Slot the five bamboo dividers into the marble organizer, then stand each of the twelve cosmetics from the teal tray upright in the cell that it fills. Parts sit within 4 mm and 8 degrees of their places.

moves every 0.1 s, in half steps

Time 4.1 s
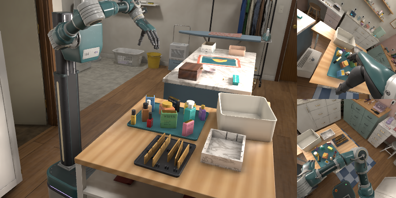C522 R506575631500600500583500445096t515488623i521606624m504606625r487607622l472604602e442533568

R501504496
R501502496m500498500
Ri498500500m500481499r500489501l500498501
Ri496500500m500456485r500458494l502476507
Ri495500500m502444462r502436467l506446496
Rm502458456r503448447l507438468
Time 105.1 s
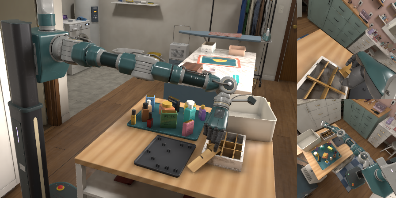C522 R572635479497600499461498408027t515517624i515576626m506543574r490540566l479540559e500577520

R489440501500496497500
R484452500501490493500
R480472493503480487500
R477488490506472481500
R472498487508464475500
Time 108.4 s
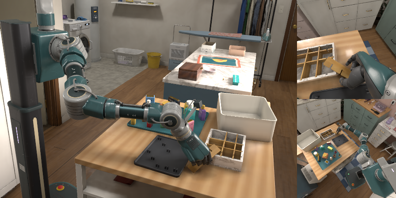C522 R556643470526579555561531427029t515516624i515577626m506543574r490540566l479540559e445598477

R506514502490510502500
R505512507
R502512510
R502512510
R501510508
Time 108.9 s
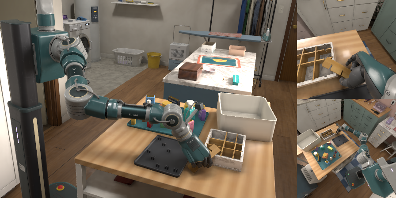C522 R557647471528582551557528423029t515516624i515577626m506543574r490540566l479540559e445598477

R500508506t500503500i500497500
Rt500505500i500495500
Rt500505500i500495500
Rt500504500i500495500
Rt500504500i500495500
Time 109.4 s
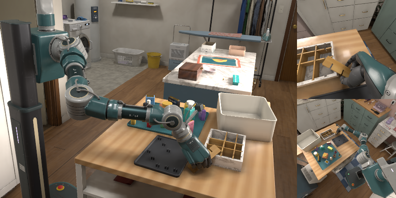C522 R558647471528582551557528423021t515521624i515572626m506543574r490540566l479540559e446598477

Rt500504500i500494500
Rt500499500i500499500
Rt500504499i500495499m500500499
Rt500509498i501491497m500500497r500501498l500500498
Rt501512497i502488497r500500497
R500498503m500500497l501500497
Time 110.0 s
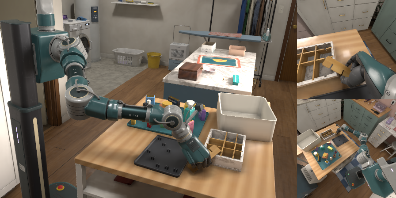C522 R558647471528582551557528423014t515525624i516566624m507543572r490540564l479540558e446598477

R500490503t501509498i501491498m500500497r500500497
R499476504t500504500m500500497r500500497l501501498
R500462506499504502500t499493503i498507503m500500504r500500503l500499503
R500454506496508502500t499497503i499504503
R505462510490520505500t499500502i499502502r500500504
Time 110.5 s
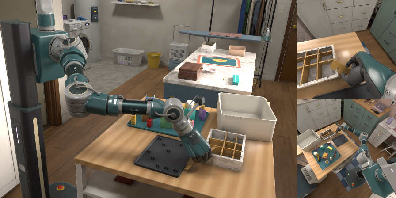C522 R558640471529582549555527421009t515529624i516563625m507543573r490540564l479539558e445595476

R503482508490518505500t500505500i500495500
Rt500507500i500494500
R500502503499502502500t500506500i501495500
Rt500505500i501495500
Rt500505500i501494500
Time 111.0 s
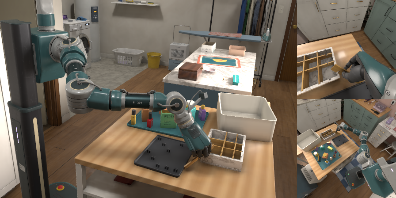C522 R559638472530585543548525416000t515537625i516556626m507543574r490540566l479539559e447592476

Rt500505500
Rt500502499
R499502504t500505498i501494497m500500499r500500499
R499504504t501510496i502490496m500500497r500500497l500500498
Rt501512495i502489495l501500497
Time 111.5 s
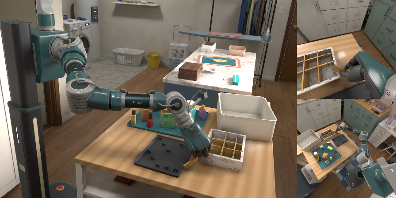C522 R559638472530585543548525416000t515539624i517553626m507543573r490540565l479539559e447592476

R500502503m500500497r500500497
Rt501511496i501488495m500500497r500500497l501501497
Rm500500497r500500497
Ri502489496m500500497r500500497l500500498
Rm500500497r500500497l500500498
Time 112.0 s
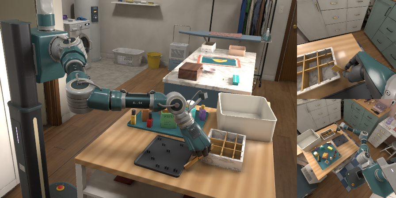C522 R559638472530585543548525416000t515539624i516553625m507543568r490540560l479539555e447592476

hold
R497502503504502495500m500500497r500501498l500501498
R497504503509506487500
R496504502513508482500
R496506502513508482500m500501498r499501499l500501499
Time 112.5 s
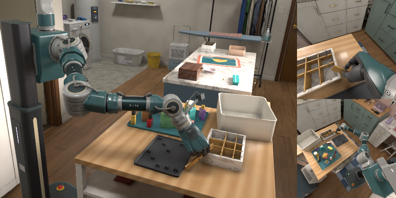C522 R559638472538580546547526416000t515540624i517554626m507544565r491540558l479540552e443595475

R496506502514508483500
R496506502514510483500
R496506502513510482500t502511497m500501499r500501499l500501499
R496506505513508482500
R496506505514508480500
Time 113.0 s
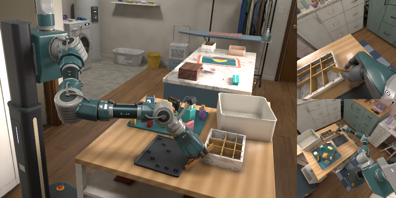C522 R558639472553567552545530416000t515540624i517554626m507545563r490542556l478542551e437602477

R497506503514508480500
R497506503513508482500
R497506503514508483500
R499506504510506488500
hold
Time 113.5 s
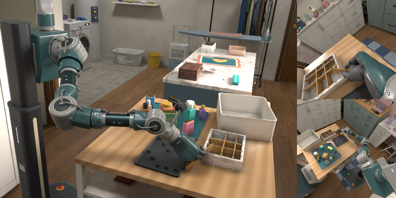C522 R558639472566551555544533416000t515540624i517554626m507545562r490542556l478542551e432610479

hold
R500498503
R500492503500502500500
R499482504497506500500
R499474504493510502500
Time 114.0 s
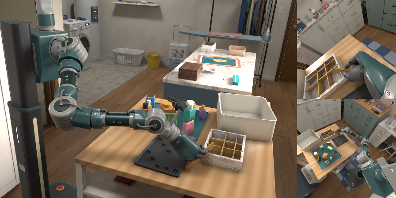C522 R558637472567551553542533415000t515540624i517554626m507545562r490542556l478542551e431610479

R498470506490514505500
R499466507490518505500t503511496r500501500
R499466507488522508500
R502470507485526508500
R508476509484530510500
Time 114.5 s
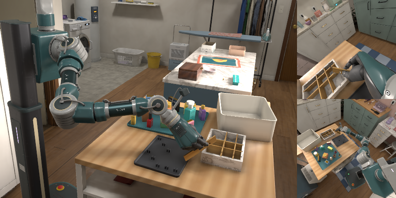C522 R558629473572560536525526407000t515540624i517554626m507545562r490543556l478542551e434608478

R512482510484532513500
R518490513484534515500
R524496515484536515500
R531498516486536517500
R534498516484536518500
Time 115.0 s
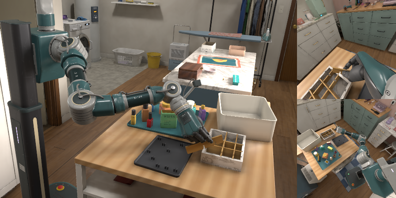C522 R563627474570571505492514401000t515540624i517554626m507545562r490543556l478542551e450603480

R537500516486536520500
R539500515489534519500
R541500517492532519500
R541500517493530518500
R539504515494528516500t504511496
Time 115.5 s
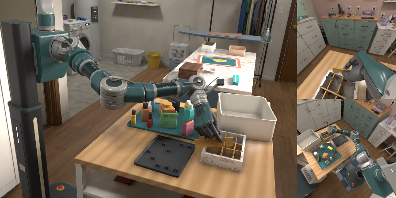C522 R573627477555581478462501407000t515540624i517554626m507545562r490543556l478542551e475591491

R538508511494524516500
R533510507495520512500
R527510505496516507500
R521512503499510504500
R520512504500506503500
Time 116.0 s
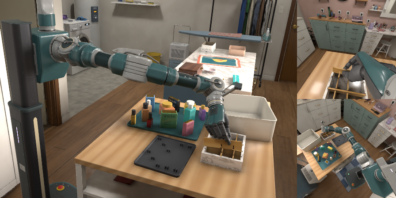C522 R581630478543584467448493415000t516540624i517554626m507545562r490543556l478542551e494573508

R512512505
R506508505
hold
hold
R494500500
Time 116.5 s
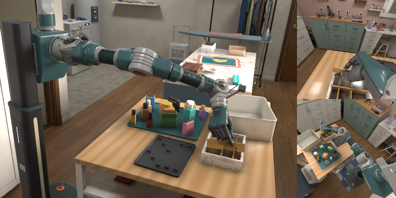C522 R585632479542585466447493416000t516540624i517554626m507545562r490543556l478542551e498571515

hold
hold
hold
hold
R493500499
R489500498
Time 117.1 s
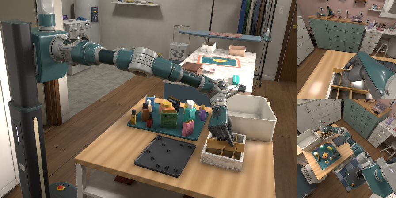C522 R585633479541585467447493416000t516540624i517554626m507545562r490543556l478542551e498571515

hold
R491498498
hold
hold
R496502499503498505500
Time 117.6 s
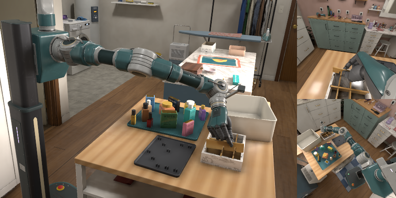C522 R584633479541585467447493416000t516540624i517554626m507545562r490543556l478542551e497571514

R496506499505496510500
R497508500507496514500
R496508502507496514500e511508520
hold
hold
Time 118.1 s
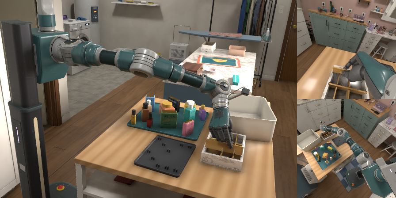C522 R584635479534590472450492414000t516540624i517554626m507545562r490543556l478542551e499572518

hold
hold
R493502502
R493504502
R494506500500498500500
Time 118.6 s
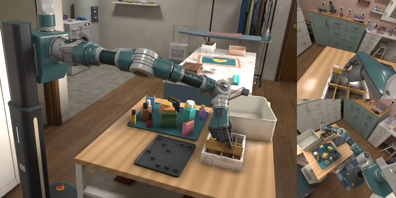C522 R584635479534590472450492414000t516540624i517554626m507545562r490543556l478542551e499572518

R494506500
R494510500
R494514500
R494510500
hold
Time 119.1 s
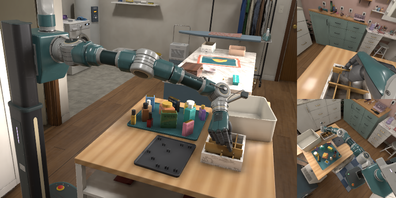C522 R584638479534590472451492413000t516540624i517554626m507545562r490543556l478542551e500573519

hold
hold
R494502500
R494506500
R494510500
R494510500
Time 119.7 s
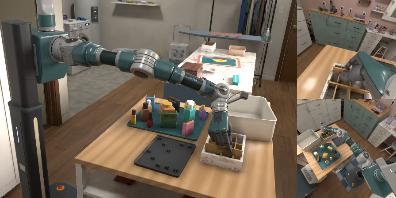C522 R584639479534590472451492413000t516540624i517554626m507545562r490543556l478542551e500573519

R494510500
R494510500
R494510500e503514508
R494510500e500514506
R493510499e503512505
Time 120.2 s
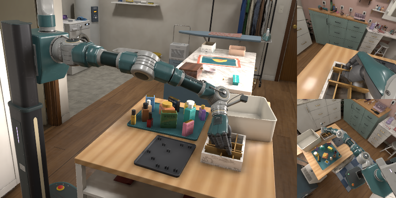C522 R584643479534590472451492413000t516540624i517554626m507545562r490543556l478542551e501576520

R494510500e505512510
R494510500
R496510499
R494510500
R494510500
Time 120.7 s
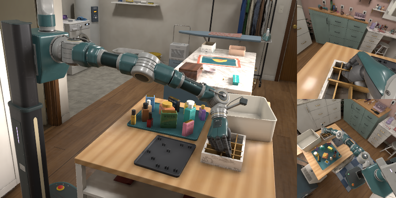C522 R584646479534590472451492413000t516540624i517554626m507545562r490543556l478542551e501578522

R494508500
R494500500
hold
hold
hold
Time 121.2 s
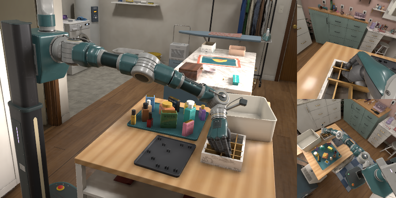C522 R584646479534590472451492413000t517539624i517554626m507545562r490543556l478542551e501578522

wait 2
Rt503510497
Rt502505499i500494498
Rt500499500i500501500
hold
Rt500499500i500502500
Rt500498500i500502500
R494498500t500497500i500503500
Rt499495500i499505500m500500502r500498503l500499501
Rm500498507r500498506l501498505
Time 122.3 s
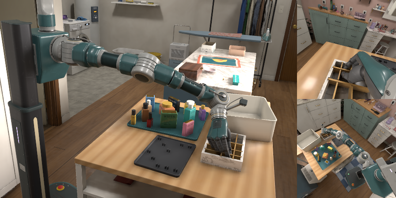C522 R584646479534590472451492413001t516535624i517558626m507545563r490542557l478542551e501578522

Rm500497507r500498506l500498504
Ri499501500m500500505r500500503l501498504
R494492500m500501504r500500502l500499505
R494482500i499499500m500501505r500500502
R490462502500498500500t499495500i499505500m500499504
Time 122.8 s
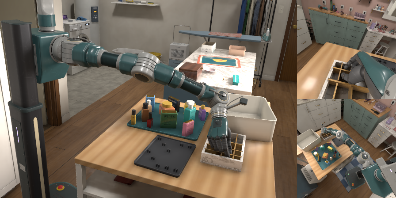C522 R584645479534590472451492413004t516533625i516561626m507544572r490540563l478539558e501577521

R489440504500494500500t499491500i499508500m499500502r500500502
R481434510503480503500r500500502
R472444518503464503500
R465464525502448504500e418526393
R462480528502438504500
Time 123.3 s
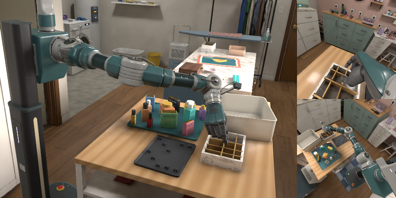C522 R579631483537591482473493404017t514524624i515568626m506544574r490540566l478539559e487577499

R460490531500432506500
R460498534500430506500
R460500534499432504500
R462500536500432506500
R463500534500432506500e430512461
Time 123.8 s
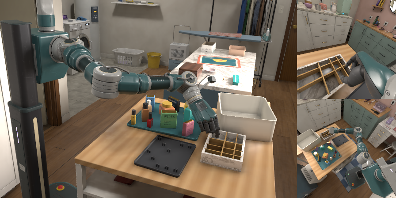C522 R570629492536593505533492406017t514524624i515569626m506544574r490540566l478539559e466581482

R463500534499432504500e435512468
R464502535498432506500e441504473
R463502537496432505500
R463500537496432505500
R463500537496432505500
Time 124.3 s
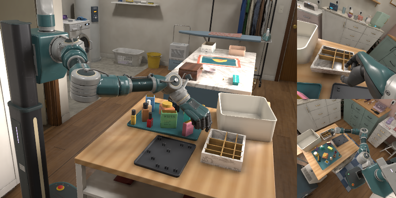C522 R560629502523595520581493442017t514524624i515569626m506544574r490540566l478539559e450581475

R466500537496432502500e469486490
R466502537496432502500e475488492
R465502538496432502500e485492495
R466500539493432502500e491502498
R466500539493432502500
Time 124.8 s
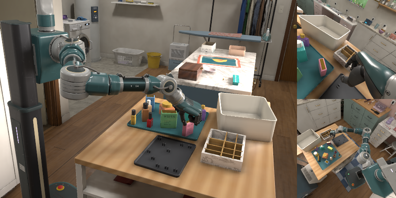C522 R550629511507597524600493500017t514524624i515569626m506544574r490540566l478539559e443579472

R465502541494432500500
R464504542496432499500
R462504541494432498500
R464502542494430498500
R464502542494430498500e529524512
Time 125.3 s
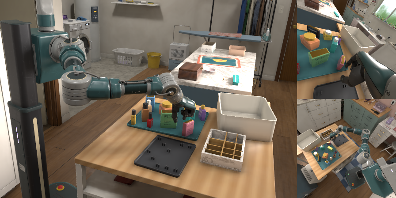C522 R540629521495598519582493557017t514524624i515569626m506544574r490540566l478539559e445584474

R465502541494432498500e534520513
R463500540495432496500
R462500541495432496500
R462502541497432495500
R462502541497432495500
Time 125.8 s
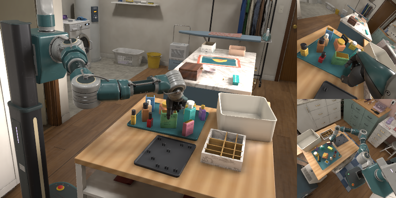C522 R531629531490599509533494594017t514524624i515569626m506544574r490540566l478539559e452587476

R462502541497432495500
R462500541498432493500
R460502540500432494500
R460502540500432494500e543496521
R460502540500432494500e540498521
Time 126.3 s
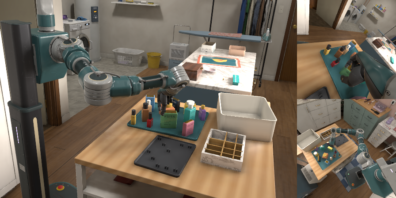C522 R521629540493600502472496596017t514524624i515569626m506544574r490540566l478539559e462586480

R460500540502432494500
R460500540504434495500
R464504535503440497500
R471508528503450497500
R480512517503466497500
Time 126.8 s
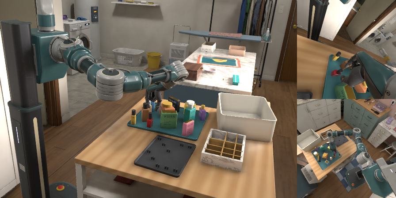C522 R512630549496600501425496567017t514524624i515569626m506544574r490540566l478539559e471583485

R487516510501484498500
R495516503500494500500
hold
hold
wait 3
R500502503
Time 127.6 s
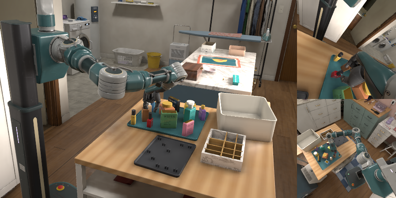C522 R511632550496600502420496560017t514524624i515569626m506544574r490540566l478539559e472583486

R503502503
R502502501
hold
hold
R495510496
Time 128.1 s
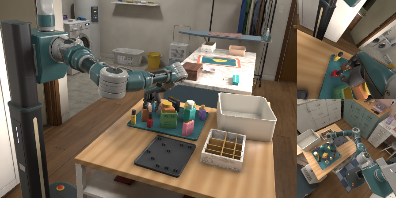C522 R511632551496600502420496560017t514524624i515569626m506544574r490540566l478539559e473583487

R495520493
R495530493
R498532499501500498500e502504501
R499524502e502506501
R499510502t500504500i500495500e502504501
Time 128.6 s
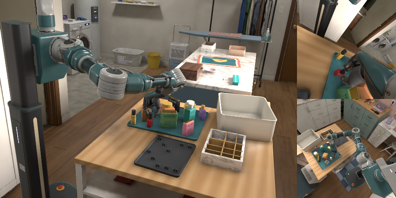C522 R511639550497600502420496560017t514524624i515569626m506544574r490540566l478539559e472583486

Rt500506500i500493500e502500501
Ri501493500
Rt501505500i501493500
Rt501505500i501493500
Rt500505500i500493500
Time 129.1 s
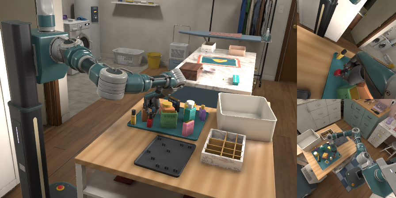C522 R511639550497600502420496560005t515531625i516559627m506544574r490540566l478539559e472583486

Rt500501500i500496499
Rt501508497i502490496m500500499r500500499l501500499
Rt502515495i503484493m501500497r500500497l501500497
Rt502520493i503481492
Rm500500497r500500497
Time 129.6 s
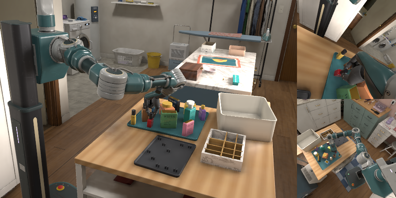C522 R511639549497600502420496560003t515532624i516557625m507544571r490540563l479539557e472583486

R496490502t502520493m500500497r500500497l501501497
R497474500m500500497
R500450500500502500500m500500497r500500497
R504428495500508500500t502519494m500500497r500500497l500500498
R516414485500520500500e493506496
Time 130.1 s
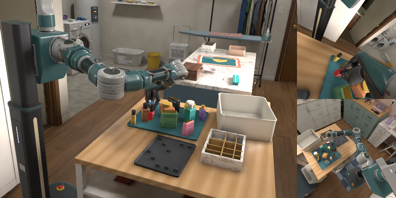C522 R512627549497600502423496563003t515532624i516557626m506544567r491540559l479540553e471583485

R529412472500536500500m500500497r500501498l500500498e493508496
R545424460499552502500e490506494
R554444449499562502500e484508491
R560468446500568500500m500501498r499501499l500501499
R558486447500568500500
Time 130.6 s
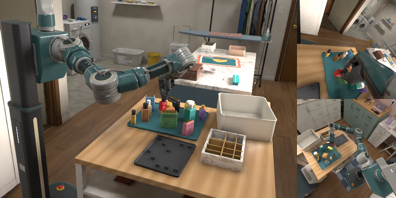C522 R525611537498600504464496593004t515532624i516557626m507545564r490541557l479540552e467585483

R558498447498568499500
R560502449498568499500m500500499r500501499l500501499
R561502447498568499500
R561502447498568499500e488506495
R561502447498570499500
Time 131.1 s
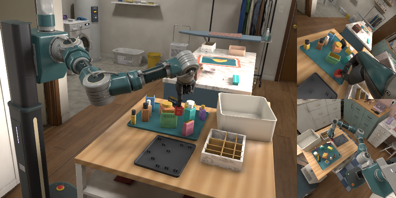C522 R541611523500600504524496597004t515532624i516557626m507545563r490542556l478542551e462586480

R558502447498570499500
R560502449498568499500
R560500449498568499500
R560502449498568499500
R560502449497570497500
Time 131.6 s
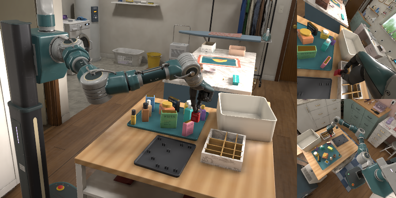C522 R557611509502600504576496565004t515532624i516557626m507545563r490542556l478542551e460584479

R561502450497570497500e512484505
R561500450497568497500e523482510
R561500450498568499500e532480515
R561502450498568499500
R563504451497570497500
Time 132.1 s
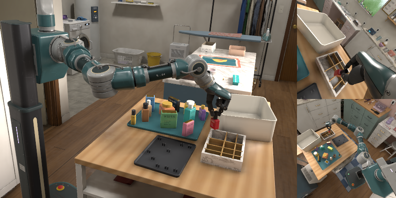C522 R574611495504600502600496508004t515532624i516557626m507545563r490542556l478542551e465579481

R561512450496570499500
R561526450497568500500
R560544451497568500500
R556558456496562499500
R548562462496554499500
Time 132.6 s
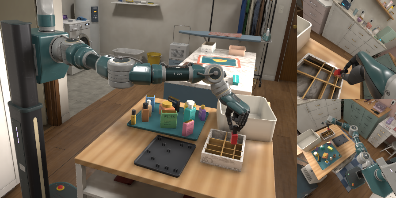C522 R589621482504600499587497452004t515532624i516557626m507545563r490542556l478542551e480574491

R532548475497536497500
R516528487497520497500
R501512496497508500500
R497504500
hold
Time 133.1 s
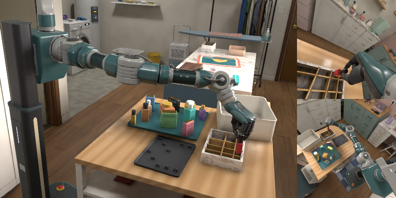C522 R593626479504600498580496440004t515532624i516557626m507545563r490542556l478542551e487574499

hold
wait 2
R495500503
R493500505
hold
hold
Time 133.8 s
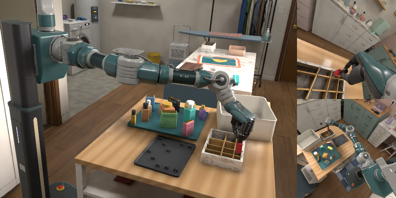C522 R593626479504600498580496440004t515532624i516557626m507545563r490542556l478542551e487574499

hold
R496502502
R499504504502502504500
R500508506500502506500
R499510507
R497512503
